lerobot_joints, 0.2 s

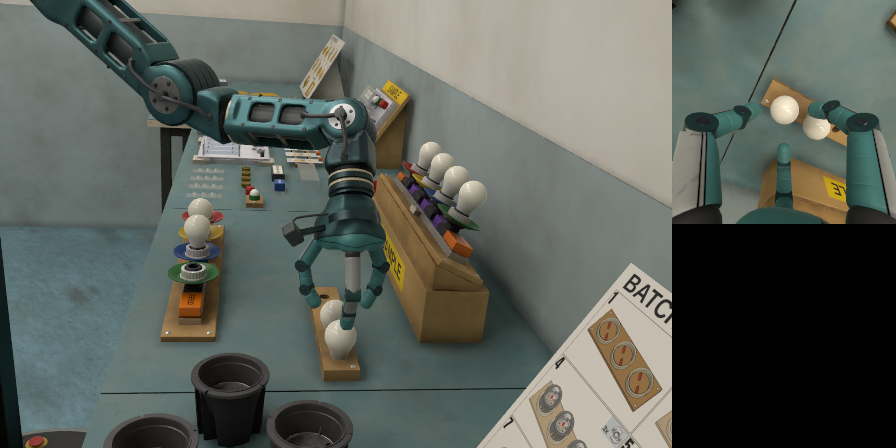R joints 18 49 45 -36 -76 -115, 609 -241 899, 0 0 -100, -18 98 0, 64, tips 0 -40 152, 35 20 152, -35 20 152. Torso joints 710. Base. Camera 612 -1066 1318, -2 94 -34, 100 5 7
{"j1.pos": 18.2, "j2.pos": 48.9, "j3.pos": 45.2, "j4.pos": -36.0, "j5.pos": -75.5, "j6.pos": -115.0, "grip.pos": 44, "thumb_x.pos": 0.0, "thumb_y.pos": -40.4, "thumb_z.pos": 152.2, "index_x.pos": 35.3, "index_y.pos": 20.4, "index_z.pos": 152.4, "middle_x.pos": -35.0, "middle_y.pos": 20.2, "middle_z.pos": 152.4, "t1.pos": 709.6, "forward.pos": 0.0, "left.pos": 0.0, "turn_left.pos": 0.0}

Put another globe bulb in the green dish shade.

{"j1.pos": 18.0, "j2.pos": 49.6, "j3.pos": 39.3, "j4.pos": -36.9, "j5.pos": -71.5, "j6.pos": -111.6, "grip.pos": 44, "thumb_x.pos": 0.0, "thumb_y.pos": -40.8, "thumb_z.pos": 152.7, "index_x.pos": 35.5, "index_y.pos": 20.7, "index_z.pos": 152.0, "middle_x.pos": -35.4, "middle_y.pos": 20.5, "middle_z.pos": 152.4, "t1.pos": 709.6, "forward.pos": 0.1, "left.pos": 0.0, "turn_left.pos": 0.0}
